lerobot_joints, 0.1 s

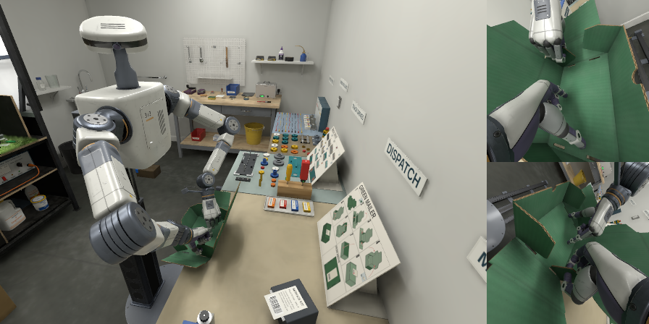R joints 68 45 -139 116 -31 -28 58, 320 -130 43, 38 -1 -93, 1 100 0, 0, tips 17 36 105, 20 50 107, 6 46 61, -10 44 55, -22 42 51. L joints 57 30 -125 110 -3 -38 70, 297 21 19, 0 0 -100, -47 88 0, 68, tips 16 14 123, 15 -94 127, 6 -44 74, -10 -40 66, -21 -39 60. Torso joints 882. Base. Camera 592 -765 812, -15 87 -47, 98 17 1
{"right_j1.pos": 68.1, "right_j2.pos": 45.3, "right_j3.pos": -138.8, "right_j4.pos": 115.9, "right_j5.pos": -30.9, "right_j6.pos": -27.6, "right_j7.pos": 58.2, "right_grip.pos": 0, "right_thumb_x.pos": 16.7, "right_thumb_y.pos": 36.2, "right_thumb_z.pos": 105.4, "right_index_x.pos": 19.7, "right_index_y.pos": 50.2, "right_index_z.pos": 107.0, "right_middle_x.pos": 6.3, "right_middle_y.pos": 46.0, "right_middle_z.pos": 61.3, "right_ring_x.pos": -10.5, "right_ring_y.pos": 43.5, "right_ring_z.pos": 55.3, "right_little_x.pos": -22.1, "right_little_y.pos": 42.1, "right_little_z.pos": 50.5, "left_j1.pos": 56.9, "left_j2.pos": 30.4, "left_j3.pos": -124.8, "left_j4.pos": 109.9, "left_j5.pos": -3.2, "left_j6.pos": -38.3, "left_j7.pos": 70.2, "left_grip.pos": 70, "left_thumb_x.pos": 16.1, "left_thumb_y.pos": 13.6, "left_thumb_z.pos": 122.5, "left_index_x.pos": 14.6, "left_index_y.pos": -93.9, "left_index_z.pos": 126.5, "left_middle_x.pos": 6.4, "left_middle_y.pos": -43.8, "left_middle_z.pos": 73.9, "left_ring_x.pos": -9.7, "left_ring_y.pos": -39.9, "left_ring_z.pos": 66.1, "left_little_x.pos": -21.3, "left_little_y.pos": -38.9, "left_little_z.pos": 59.8, "t1.pos": 882.1, "forward.pos": 0.0, "left.pos": 0.0, "turn_left.pos": 0.0}

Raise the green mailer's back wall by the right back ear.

{"right_j1.pos": 67.3, "right_j2.pos": 45.5, "right_j3.pos": -135.1, "right_j4.pos": 112.8, "right_j5.pos": -26.8, "right_j6.pos": -23.7, "right_j7.pos": 54.7, "right_grip.pos": 0, "right_thumb_x.pos": 19.7, "right_thumb_y.pos": 53.7, "right_thumb_z.pos": 94.9, "right_index_x.pos": 22.8, "right_index_y.pos": 34.5, "right_index_z.pos": 94.8, "right_middle_x.pos": 6.3, "right_middle_y.pos": 45.6, "right_middle_z.pos": 62.2, "right_ring_x.pos": -10.7, "right_ring_y.pos": 43.9, "right_ring_z.pos": 55.1, "right_little_x.pos": -21.4, "right_little_y.pos": 41.3, "right_little_z.pos": 51.2, "left_j1.pos": 60.4, "left_j2.pos": 29.6, "left_j3.pos": -125.1, "left_j4.pos": 106.6, "left_j5.pos": 1.0, "left_j6.pos": -33.8, "left_j7.pos": 69.5, "left_grip.pos": 72, "left_thumb_x.pos": 14.8, "left_thumb_y.pos": 12.2, "left_thumb_z.pos": 122.6, "left_index_x.pos": 15.7, "left_index_y.pos": -104.9, "left_index_z.pos": 123.5, "left_middle_x.pos": 6.4, "left_middle_y.pos": -43.8, "left_middle_z.pos": 74.6, "left_ring_x.pos": -9.8, "left_ring_y.pos": -39.9, "left_ring_z.pos": 66.2, "left_little_x.pos": -20.5, "left_little_y.pos": -38.9, "left_little_z.pos": 59.0, "t1.pos": 880.9, "forward.pos": 0.0, "left.pos": -0.1, "turn_left.pos": 0.0}
